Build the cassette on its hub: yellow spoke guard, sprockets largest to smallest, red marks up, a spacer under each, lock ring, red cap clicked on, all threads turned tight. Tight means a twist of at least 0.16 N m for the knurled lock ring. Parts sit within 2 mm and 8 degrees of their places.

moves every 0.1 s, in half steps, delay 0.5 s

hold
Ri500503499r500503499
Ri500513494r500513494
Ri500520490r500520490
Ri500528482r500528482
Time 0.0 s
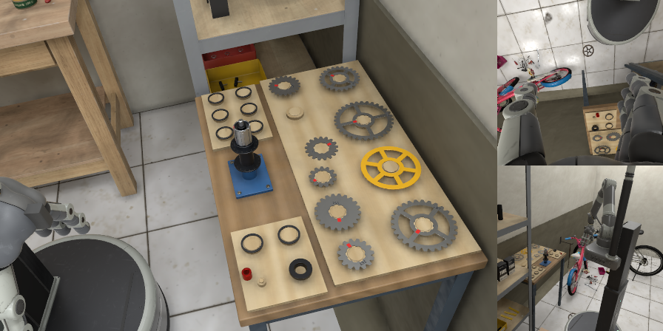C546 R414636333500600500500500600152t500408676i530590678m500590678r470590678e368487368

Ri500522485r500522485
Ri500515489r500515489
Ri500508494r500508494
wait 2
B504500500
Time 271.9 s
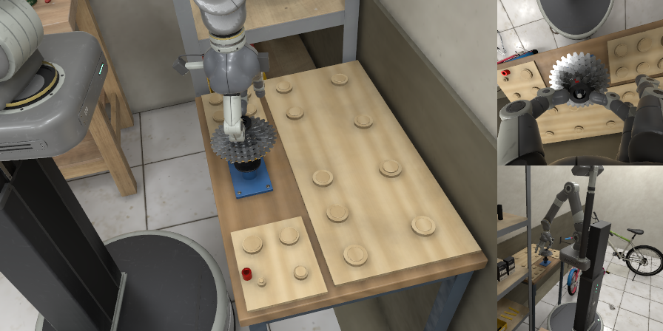C546 R480651423500600500520500598031t500471659i530603673m500526660r470597675e426500413

R500502498500608500500
R500502498500608500500
R500502498500606500500
R498502498500606500500
R498502498500606498500
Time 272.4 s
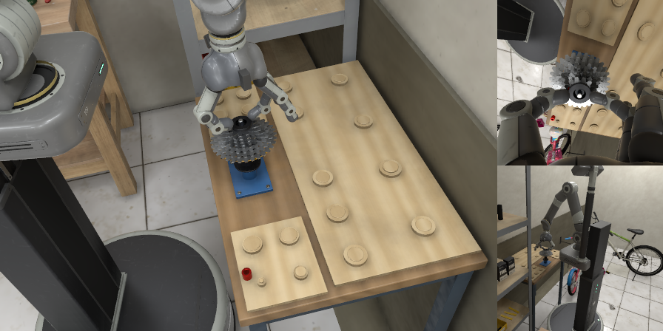C546 R480651423500600500595500532031t500471659i530597675m500526660r470595676e426500419

R498502498500608500500
R498502498500608500500
R498502498498606500500
R498502500498606500500
R498502500500606500500
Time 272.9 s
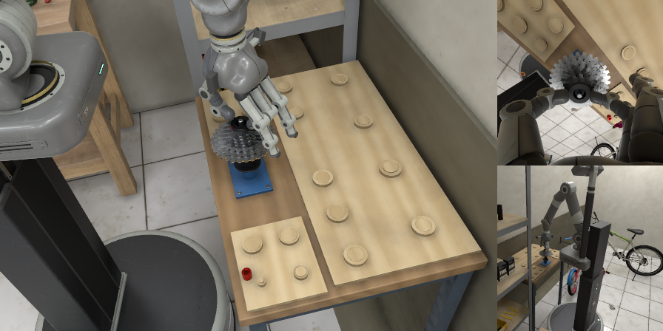C546 R480651422500600500575500434031t500471659i530595676m500526660r470594676e425500424

R498502500500606500500
R498502500500606500500
R498502500500606500500
R498502500500602500500
R498502502500594502500
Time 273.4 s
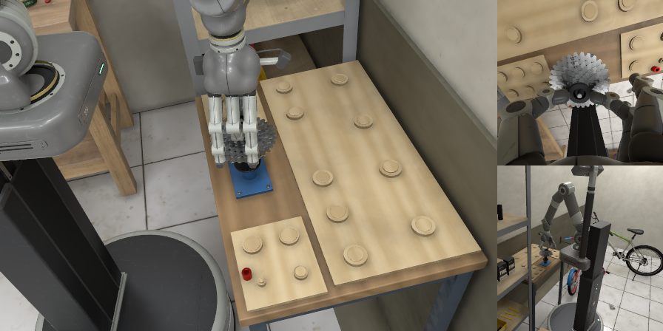C546 R480651422500600500480500402031t500471659i530595676m500526660r470594676e425500431

R500502502500580502500
R500502500500568500500
R500502500498558500500
R500502502500550500500
R500502504500538500500
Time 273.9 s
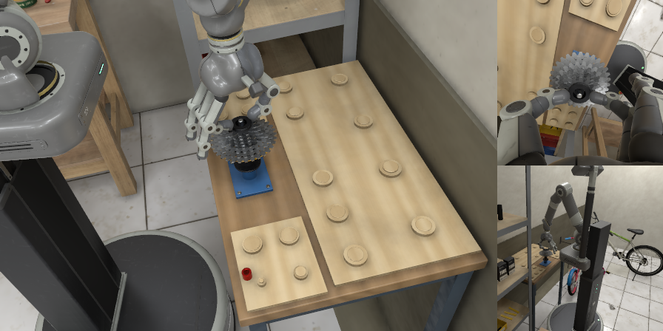C546 R480651422500600500407500464031t500471659i530595676m500525660r470594676e424502439

R500502500500526500500
R500502500500514500500
R500502500
hold
hold
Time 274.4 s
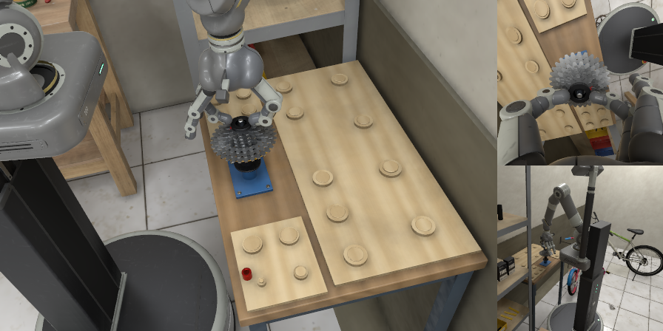C546 R480651422500600500402500521031t500471659i530595676m500526661r470594676e424504446

R500502500500516500500t500513493m500481490e501512526
R500502500500532500500e501520546
R500502502500540500500e500524556
R500502502500542500500e501530563
R501502506500534500500
R503502508500524500500t500514493m500479489e500520538
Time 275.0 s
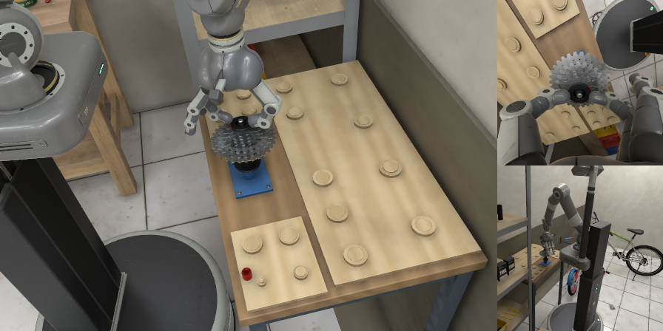C546 R480651422500600500404500529031t500471659i530595676m500525661r470594676e424504447

R505502509500514500500e501516528
Re500508514
R507502509500504500500
hold
hold
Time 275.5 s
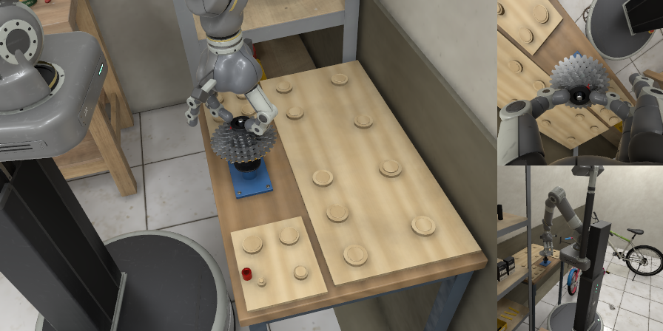C546 R479651421500600500418500558032t500470659i530595676m500526660r470594676e424510460

R502500502500500500500
hold
hold
hold
R500500500500500500500
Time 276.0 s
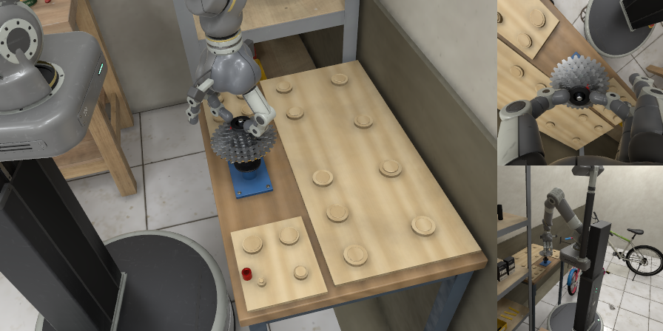C546 R479651421500600500421500562032t500471659i530595676m500526660r470594676e424511463

hold
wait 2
Rt500510495m500485493
R504500504500502500500t500503499m500495499
R507502509500504500500t500499500m500501500e502514520
Rt500497500m500502500e502512520
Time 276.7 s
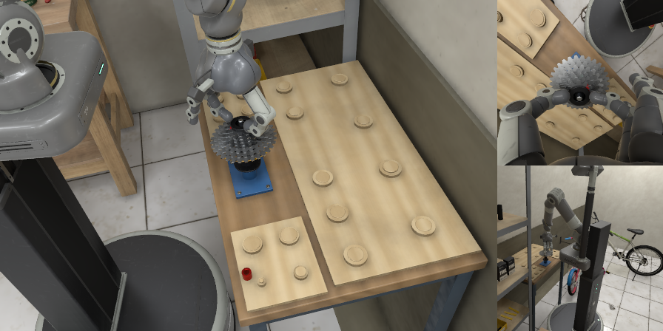C546 R479651421500600500421500561032t500470659i530595676m500526660r470594676e424511463

R505502507500502500500m500503500
hold
Rt500499500i500508496r500509496
Ri500517491r500519490e499504506
R500496500t500501499i500523486r500520488e496508514
R500486500r500516489e490510521
R501476494500496500500i500513490r500512491e486506519
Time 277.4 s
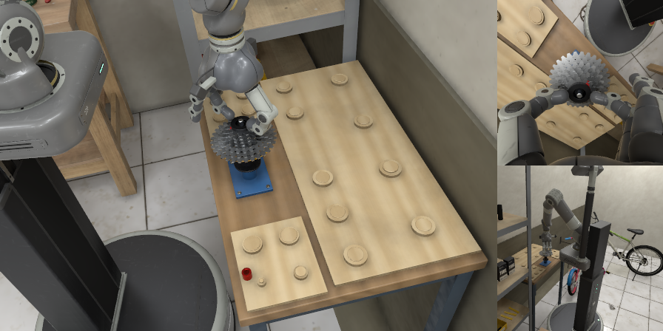C546 R480651423500600500422500563036t500468659i530595676m500528660r470594676e424513466

R499474472500482500500i500508493r500510492e495490489
R500482450500466500500t500505500i500506494m500494500r500507494e509476455
R498504427500452500500e534484445
R499524419500444500500t500505500r500502498e559506458
R499534419500442500500t500504500e570520467
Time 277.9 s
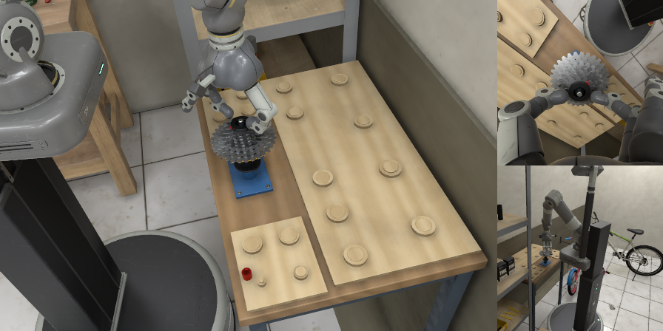C546 R480649422500600500422500563036t500468658i530617663m500529661r470615664e423514468

R499538419500444500500t500499500i500501500m500498499e572528470
R497538417498444500500t500500499i500500501m500495498r500498502e571526460
R499538419498444500500t500499500i500500501m500500499r500501500e563516439
R499540421500444498500t500502500m500501500e555510422
R497540421500442498500e548512415
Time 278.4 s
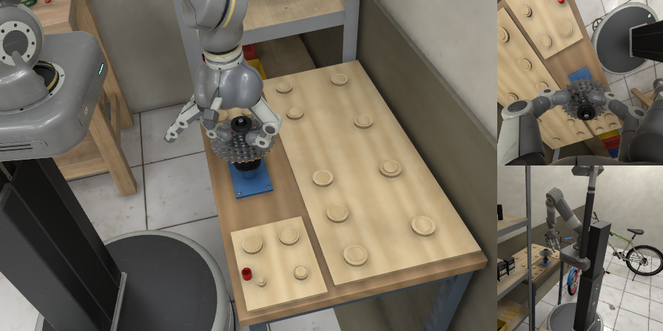C546 R479650405500600500404500526026t500473658i530624657m500523661r470624657e429512459

R499540421500442500500e542512410
R499540421498444500500e538516410
R498542423498446498500e534518411
R497542433500450498500
R498538447500460500500
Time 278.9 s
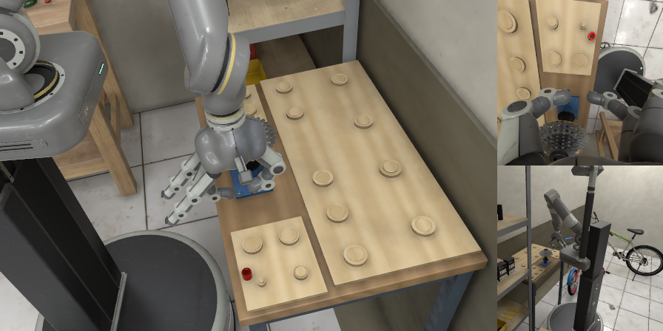C546 R479661383500600500404500472024t500474658i530625657m500522659r470624657e448518444

R500532466500474500500
R500526486498488498500
R498518496
hold
hold
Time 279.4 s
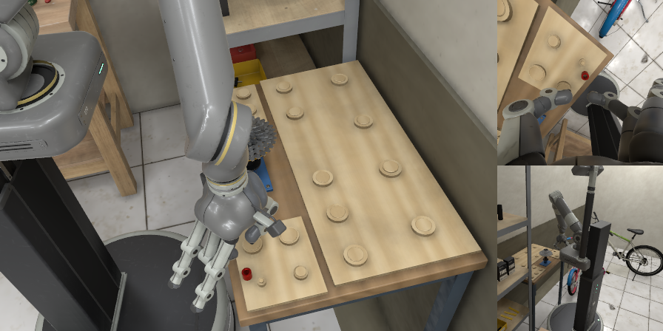C546 R478673363499600500431500428024t500475658i530624657m500522660r470623658e459523419

R500500500500500500500
R500500500
hold
hold
hold
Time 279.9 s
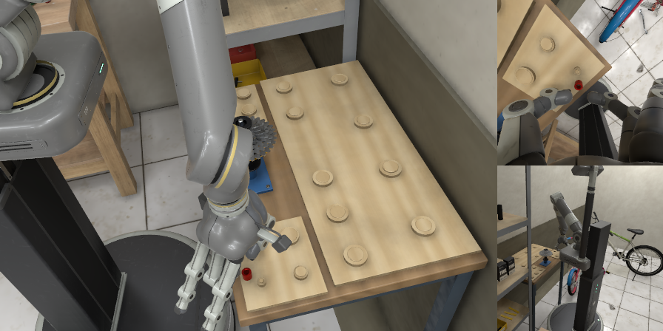C546 R478678359500600500437500422024t500475658i530624657m500522660r470623659e462527412

R500510500500504500500
R502522502500508500500
R502526500500506500500
R502524500500504500500
R500518500500504500500
R498512500
R500506500
hold
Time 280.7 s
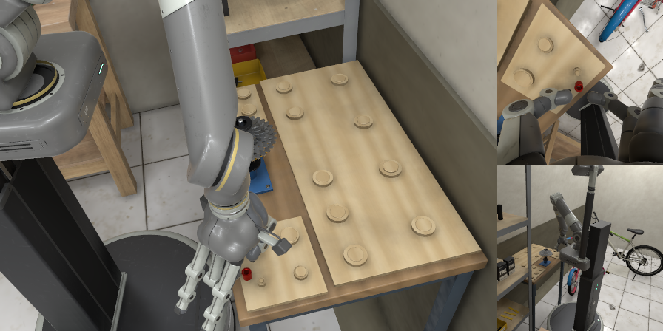C546 R478681360500600500435500424024t500475658i530624657m500522660r470623659e464528411

hold
Rt500504500m500496500
Rt500505500
Rm500495500
Rt500504500m500495500
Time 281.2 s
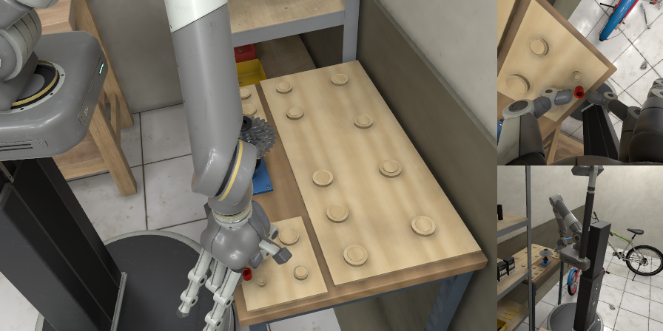C546 R478685360500600500433500426024t500475658i530624657m500522660r470623659e466532410

Rt500503500m500496500
Rt500503500m500495500
Rt500504500m500495501
Rt500500499m500499500
Rt500502498i500499501m500496498r500500499
Ri500496503m500496497r500498502
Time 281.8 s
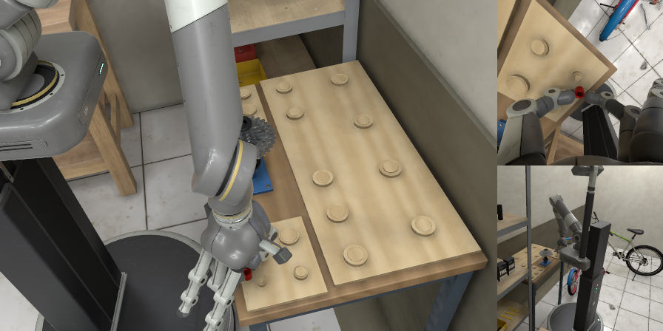C546 R479685360500600500433500426013t500480658i530624657m500517660r470623659e466532410

Rt500504498i500495504m500494497r500496503
Ri500494505r500497503
Rt500505498i500492506m500493497r500496503
R500496500i500492506r500497502
R500492500t500506497i500492506m500492496r500496503
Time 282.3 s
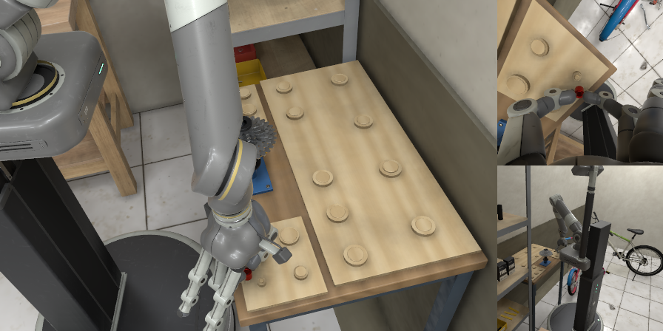C546 R479685360500600500433500426010t500481658i530624658m500514660r470621660e466532410

R500488500i500492505m500491496r500494504
R498482500t500507496i500492505m500490495r500492505
R498478500
R500478500i500493504r500493504
R502480500i500493504r500493504
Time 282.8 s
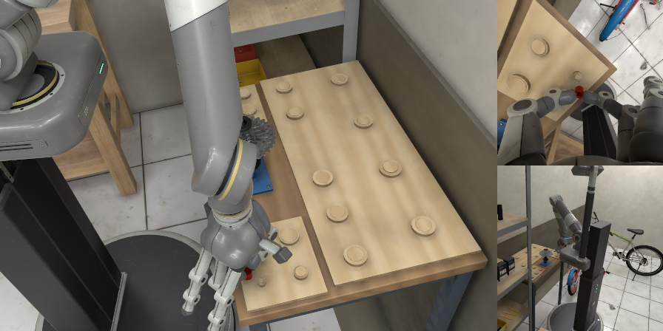C546 R479685360500600500433500426010t500481658i530613666m500514660r470614665e466531410

R502484500r500493504
hold
Ri500497501r500496502
hold
hold
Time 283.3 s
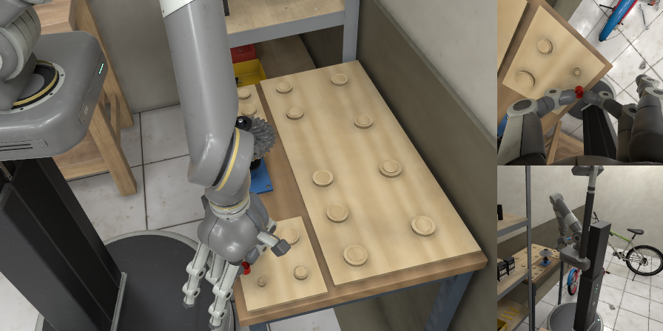C546 R478679360500600500433500426010t500481658i530603673m500514660r470605671e463528412

R500488504500496500500i500497501r500498501
R499476512500488500500
R500464534500472500500
R500456554500456500500
R502448575500440500500
R502444587500428502500
